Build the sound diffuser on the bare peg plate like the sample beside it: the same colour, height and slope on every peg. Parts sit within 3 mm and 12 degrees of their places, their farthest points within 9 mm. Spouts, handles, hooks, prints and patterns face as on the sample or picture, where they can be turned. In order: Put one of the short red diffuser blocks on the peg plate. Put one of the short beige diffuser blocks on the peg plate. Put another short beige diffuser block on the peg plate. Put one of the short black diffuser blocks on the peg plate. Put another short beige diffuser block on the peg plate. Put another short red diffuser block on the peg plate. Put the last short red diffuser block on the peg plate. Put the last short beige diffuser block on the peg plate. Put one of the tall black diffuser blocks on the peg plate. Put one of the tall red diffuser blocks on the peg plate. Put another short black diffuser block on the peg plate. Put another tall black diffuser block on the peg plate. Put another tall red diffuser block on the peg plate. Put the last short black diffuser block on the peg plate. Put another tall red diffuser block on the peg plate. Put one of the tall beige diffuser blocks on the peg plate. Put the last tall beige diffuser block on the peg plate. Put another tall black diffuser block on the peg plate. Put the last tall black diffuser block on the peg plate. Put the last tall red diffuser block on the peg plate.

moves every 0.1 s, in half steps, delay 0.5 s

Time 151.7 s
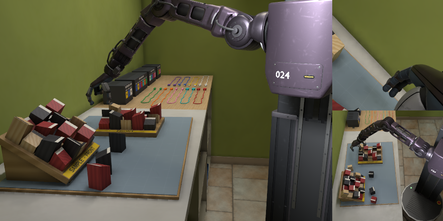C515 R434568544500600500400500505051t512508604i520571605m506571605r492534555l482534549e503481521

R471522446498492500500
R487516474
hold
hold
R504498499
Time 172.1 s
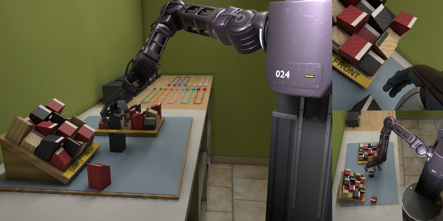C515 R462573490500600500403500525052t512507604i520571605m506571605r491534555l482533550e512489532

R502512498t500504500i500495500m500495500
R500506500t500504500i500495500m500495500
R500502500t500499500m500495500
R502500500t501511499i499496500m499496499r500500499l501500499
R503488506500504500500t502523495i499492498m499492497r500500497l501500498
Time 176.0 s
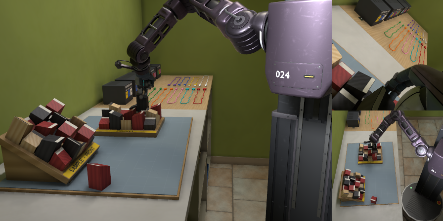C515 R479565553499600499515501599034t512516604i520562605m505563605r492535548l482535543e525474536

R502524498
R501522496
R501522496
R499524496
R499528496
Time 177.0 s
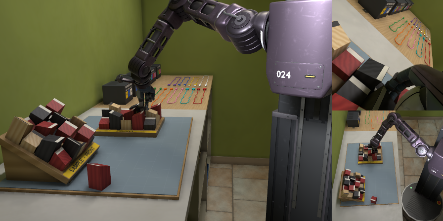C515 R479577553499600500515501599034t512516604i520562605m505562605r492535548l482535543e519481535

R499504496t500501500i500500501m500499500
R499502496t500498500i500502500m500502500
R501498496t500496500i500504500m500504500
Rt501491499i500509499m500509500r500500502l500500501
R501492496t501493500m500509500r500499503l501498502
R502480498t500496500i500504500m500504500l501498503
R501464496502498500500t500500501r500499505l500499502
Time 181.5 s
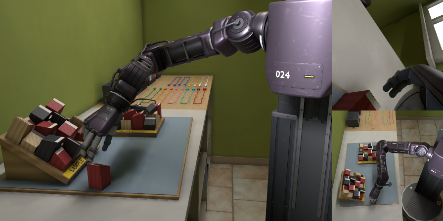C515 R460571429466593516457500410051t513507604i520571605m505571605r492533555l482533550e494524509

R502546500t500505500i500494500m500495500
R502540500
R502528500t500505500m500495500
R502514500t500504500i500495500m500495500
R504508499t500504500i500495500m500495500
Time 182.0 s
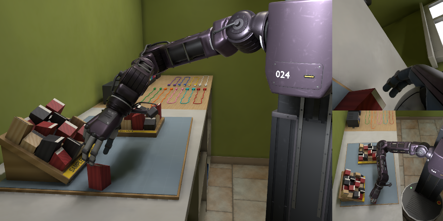C515 R460577430466593516457500410051t513508604i520571605m505571605r492533555l482533550e494525509

Rt500504500m500495500
R502498500t501506500i499498500m500498500
R500484500t502519497i499493499m500493498r500501498l500500498
R500466498t503530491i498487497m500488495r500500497
R502438498t502530490i498485496m500486494l501500498
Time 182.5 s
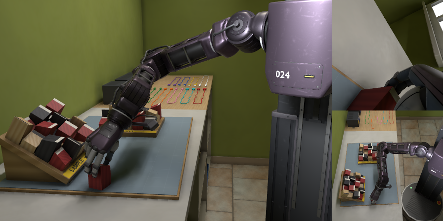C515 R460582430466593516457500410038t513513604i520563605m505564605r492533555l482533550e495528509

R503416504t502531489i498482495m499483494r500500498l501500498
R502400522501498506500i499482496r500500498
R503402546504496511500i499483496r500500498l500500498
R501418581508494519500m500484495r500500498l500500498
R501438610510492522500
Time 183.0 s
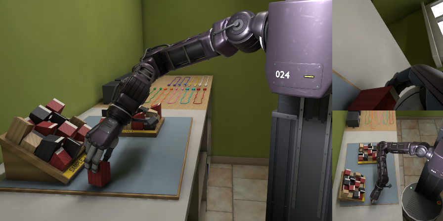C515 R460577430466593516457500410034t513516604i520563605m506563605r492534553l482533548e494526509

R502466626511492524500r500500498l500501498e569330564
R503486632510492522500e579360550
R499496635508492519500e587402550
R498500639507490515500r500501499l500501499e593436551
R500502636504490511500
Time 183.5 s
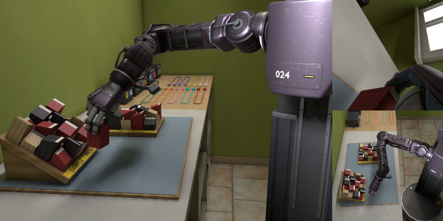C515 R459556444455587519460499408034t513516604i520562605m505562605r492533550l482533545e499500521

R500502638503490507500
R500502638503492504500
R500502638502492500500r499501499l500500499
R498502635501492496500
R497500633500490492500
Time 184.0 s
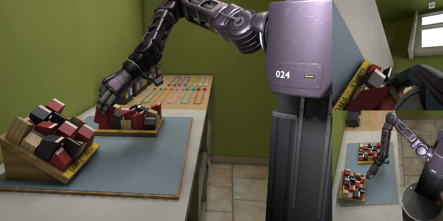C515 R459554480440578519469499405034t513516604i520562605m506563605r492534548l482535543e520477534

R495500633500490488500
R496498635497490484500
R495500633496492480500
R495506631497492476500
R493526624497492474500
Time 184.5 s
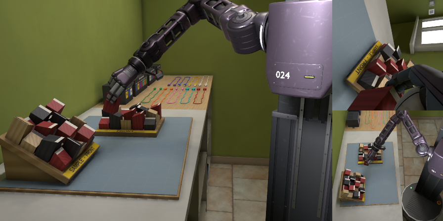C515 R459554510440578515475499403034t513516604i520562605m506563605r491535547l482535543e540480543

R493544611497492474500
R494548583498494478500
R494538554499496484500
R496520523
R499508504
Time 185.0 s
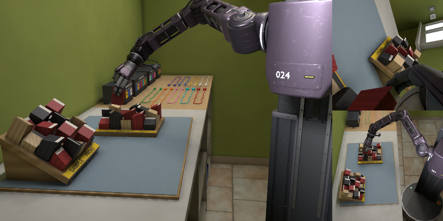C515 R459557544453588508483499401034t512516604i520562605m506563605r491535547l482535543e536486544

hold
hold
hold
hold
hold
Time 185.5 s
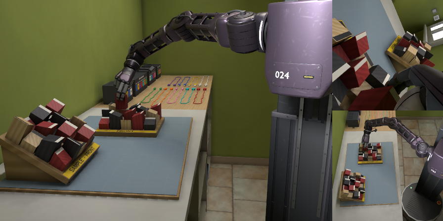C515 R458565557463593504486499401034t512516604i520562605m506563605r491535547l482535543e523498541

R500498492
hold
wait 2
R501504496502502498500t504531490r500501500
R503512495
R503522495500502498500
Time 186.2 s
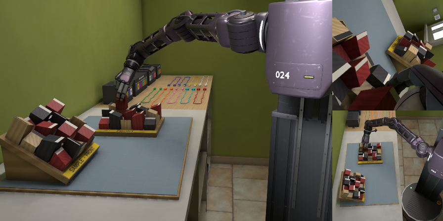C515 R458565556463593505486499401034t512516604i520562605m506563605r491535547l482535543e523498541

R501524496
R499528496
R499530496
R501530496
R501528496502502500500
R504526497502508500500
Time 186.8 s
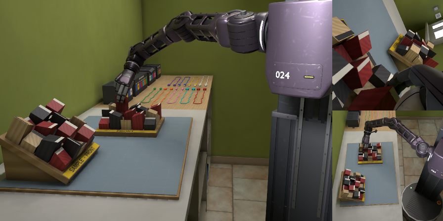C515 R458568556464593505485499401034t513516604i520562605m506562605r491536547l482535543e523500541

R503524495500512500500
R504524497500510498500
R502528498
hold
hold
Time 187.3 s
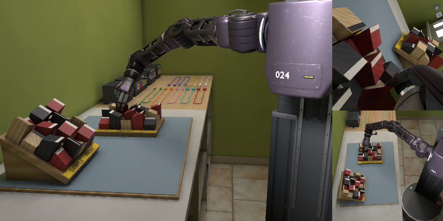C515 R458576556464593506484500401034t513516604i520562605m506562605r491536547l482535543e521505540

R502510498502500500500
hold
hold
hold
R500506498t503517497i499492499m500491498
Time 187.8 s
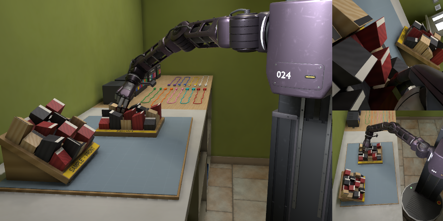C515 R458579556464593507479499402034t511516604i520562605m505562605r491536547l482535543e521507540

R502502498t499500500i500499500m500499500
Rt500498500i500502500m500502500
R502498498t500496500i500504500m500504500
Rt501491500i500509500m500509500r500500501l500500501
R503492495t502492500i500509500m500510500r500497503l500498504
R501482494t502496500i500504500m500505500r500498505l500499503
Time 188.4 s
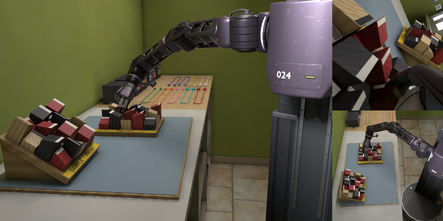C515 R458579556464593507479500402036t510515604i520563605m505563605r491536547l482535543e521507540

R503468495t501500500m500499500r500499503l501498503
R510448500m500498500r500500502l501500504
R523428506502500500500t500494500i500506500m500506500r500500502l501500503
R546412516t500491500i500509500m500510500
R568408526m500508500r500500502l500500501
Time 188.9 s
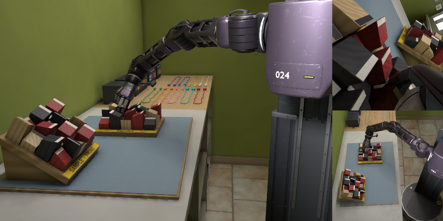C515 R458578556465593508479500402054t512506604i520572605m505573605r491534550l481533545e522505540

R582416533r500500502l500500501
R584432533
R564458524
R542478516r500500501
R520494506
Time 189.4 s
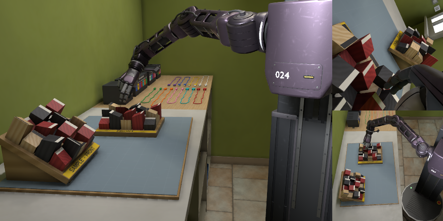C515 R466561559465593509478501402068t512499605i520580606m505580605r492534553l482533549e532490544

hold
hold
hold
hold
hold
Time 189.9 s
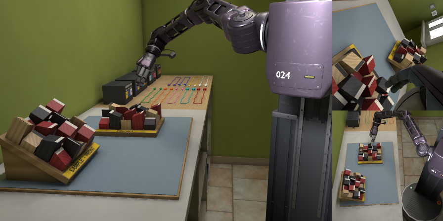C515 R480551565465593508478501402071t512498604i520580605m505581605r492534555l482533550e543483545

hold
hold
hold
hold
hold
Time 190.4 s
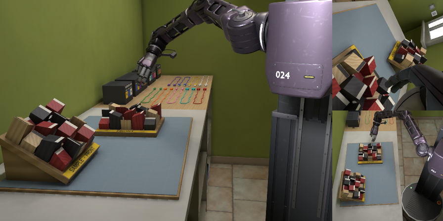C515 R480552565465593508479501402071t512498604i520580605m505581605r492534555l482533550e543483545

hold
hold
hold
hold
hold
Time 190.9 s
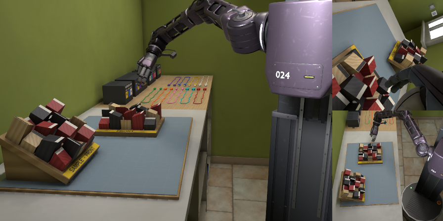C515 R480552565465593508478501402071t512498604i520580605m505581605r492534555l482533550e543483545

done
